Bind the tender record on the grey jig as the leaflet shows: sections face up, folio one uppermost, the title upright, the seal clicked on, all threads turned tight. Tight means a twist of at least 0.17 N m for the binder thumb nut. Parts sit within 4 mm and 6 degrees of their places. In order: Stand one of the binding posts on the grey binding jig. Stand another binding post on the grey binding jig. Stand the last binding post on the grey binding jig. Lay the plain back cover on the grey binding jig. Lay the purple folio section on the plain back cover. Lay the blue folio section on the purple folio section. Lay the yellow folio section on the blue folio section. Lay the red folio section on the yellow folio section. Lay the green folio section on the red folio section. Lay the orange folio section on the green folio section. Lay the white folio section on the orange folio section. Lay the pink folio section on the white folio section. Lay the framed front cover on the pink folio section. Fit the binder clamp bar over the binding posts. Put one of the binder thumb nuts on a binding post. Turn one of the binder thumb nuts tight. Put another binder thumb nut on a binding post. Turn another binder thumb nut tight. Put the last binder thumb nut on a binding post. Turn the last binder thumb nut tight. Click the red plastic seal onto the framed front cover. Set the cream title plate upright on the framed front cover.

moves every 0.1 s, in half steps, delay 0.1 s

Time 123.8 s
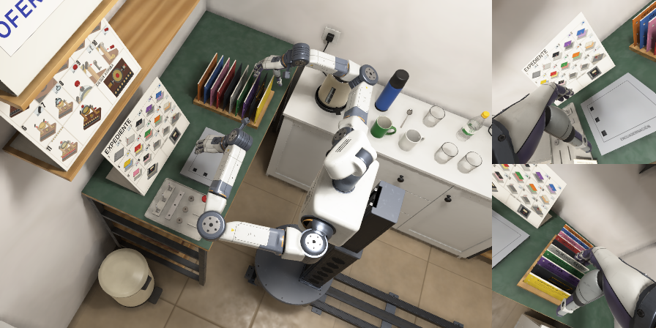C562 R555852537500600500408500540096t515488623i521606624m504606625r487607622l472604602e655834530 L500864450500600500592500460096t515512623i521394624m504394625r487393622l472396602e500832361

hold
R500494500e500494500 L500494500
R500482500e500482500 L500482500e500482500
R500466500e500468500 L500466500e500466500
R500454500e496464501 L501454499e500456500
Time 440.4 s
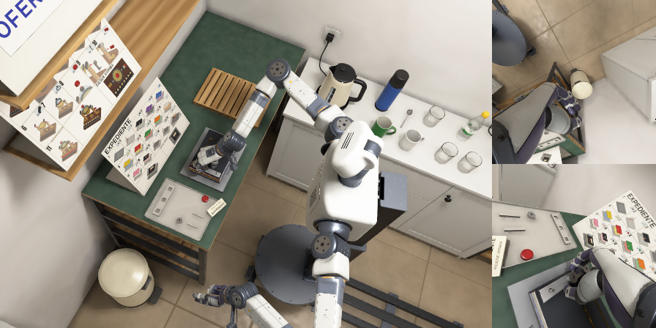C562 R493898449496600503404497471032t515524624i524570625m507570626r490540566l479539559e562816515 L491880311407531519469405504010t515466624i524441625m507440625r490460566l479461559e581810254

R497498499497438499500e484430484
R497500499497450499500e472430470
R496496505500464500500e478444473
R497498504500474500500
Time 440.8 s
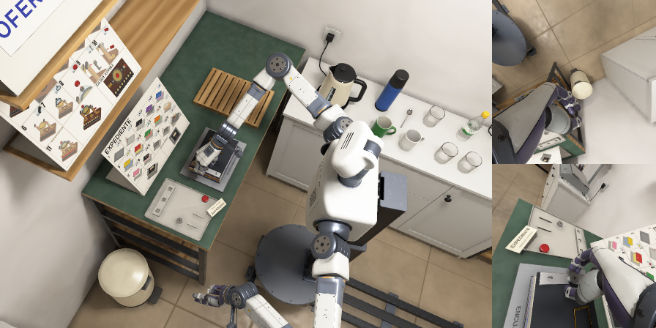C562 R493898449496600501427498432032t515523624i524570625m507570626r490540566l479539559e559801511 L491881311407531519469405504010t515466624i524441625m507440625r490460566l479461559e581810254

R498500501500476500500
R498500501500476500500
R501502502500476500500
R501500502500476500500
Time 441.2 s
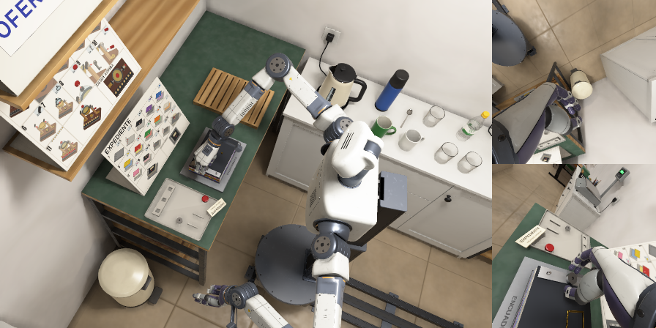C562 R492898449496600500438497422032t515523624i524570625m507570626r490540566l479539559e560804513 L491881311407531519469405504010t515466624i524441625m507440625r490460566l479461559e581810254

R500500500500476500500e516552516
R500500500500474500500
R499502503500458500500e509562504
R498500501500434500500e493582488
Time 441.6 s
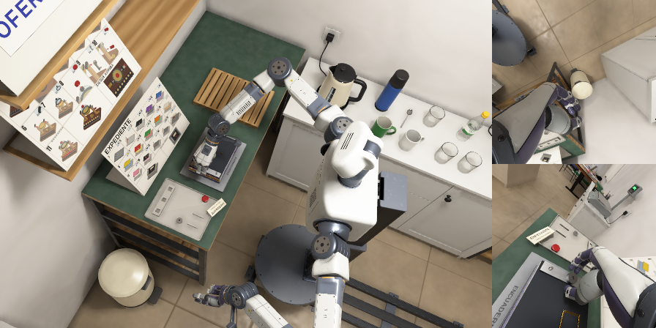C562 R493898449496600500455498411032t515523624i524570625m507570626r490540566l479539559e563815516 L491881311407531519469405504010t515466624i524441625m507440625r490460566l479461559e581811254

R499502503499416498500
R498500501499402498500
R495500498500394500500
R495500496502390499500e418508408
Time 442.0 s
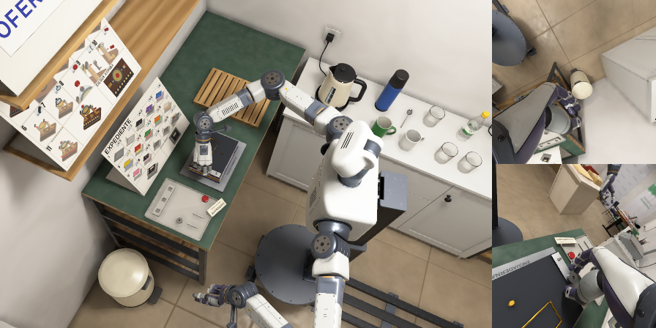C562 R492898450497600496519497402032t515523624i524570625m507570626r490540566l479539559e558828510 L491880311407531519469405504010t515466624i524441625m507440625r490460566l479461559e581810254

R496500497502388499500
R497498499502390499500e427486396
R497498499504392498500
R496498500504404500500
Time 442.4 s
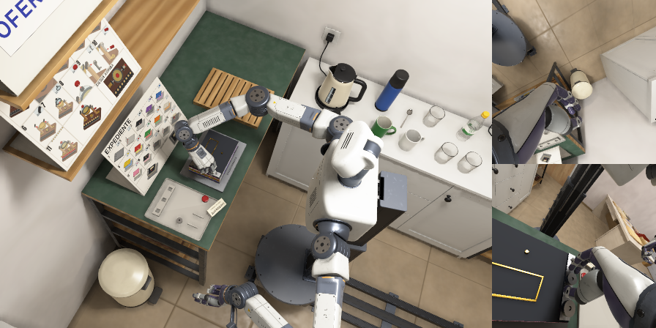C562 R492898449501600495585496447032t515523624i524570625m507570626r490540566l479539559e542829490 L491881311407531519469405504010t515466624i524441625m507440625r490460566l479461559e581810254

R497500499504422500500e470488437
R498498501503454501500
R498498501503482501500
R499500503
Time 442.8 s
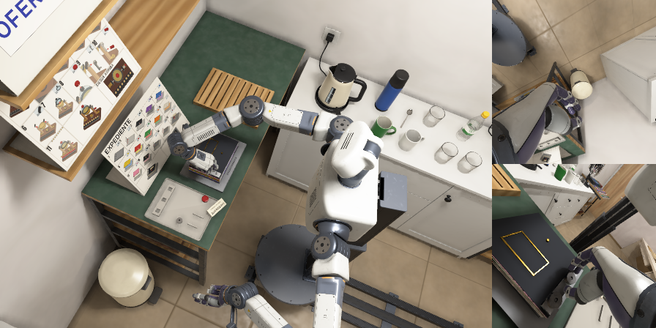C562 R492898449503600497600496492032t515523624i524570625m507570626r490540566l479539559e536827477 L491881311407531519469405504010t515466624i524441625m507440625r490460566l479461559e581810254

R498500501
hold
Rt500501500i500499500m500498500
Rt500505500i500496500m500494500
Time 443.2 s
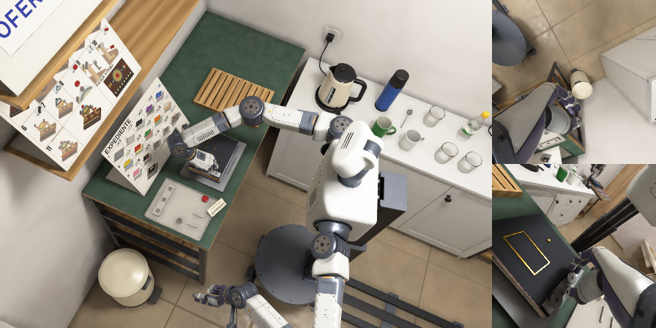C562 R492898449503600498600497492032t515523624i524570625m507570626r490540566l479539559e536827476 L491881311407531519469405504010t515466624i524441625m507440625r490460566l479461559e581810254

Ri500496500
Rt500504500i500496500m500494500
Rt500504500i500495500m500495500
Rt500504500m500499499
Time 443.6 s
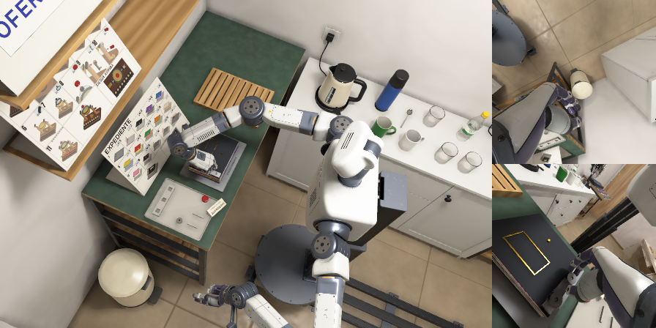C562 R492898449503600498600497492022t515528624i524565625m507564626r490540566l479539559e536827476 L491881311407531519469405504010t515466624i524441625m507440625r490460566l479461559e581810254

Rt500499500i500499500m500498499
Rt501514496i499494498m499491497r500500498l500500499
Rt502524491i498489496m499486494r500500497l500500497
Rt503526490i498488496m499486494l501500497
Rt502524491r500500497
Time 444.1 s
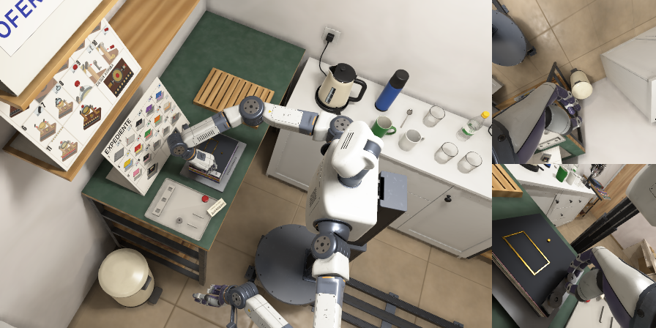C562 R492898449503600498600497492016t515531624i524562625m506562625r490540565l479539558e536827476 L491881311407531519469405504010t515466624i524441625m507440625r490460566l479461559e581810254

Rt502522492r500500497l501501498
R500500500i498490497r500500497l500500498
R500502500500508500500t502520493i498491497m500489495r500500497l500500498
R500502500500518500500t502518494i498492497m500489496r500500497l500500498
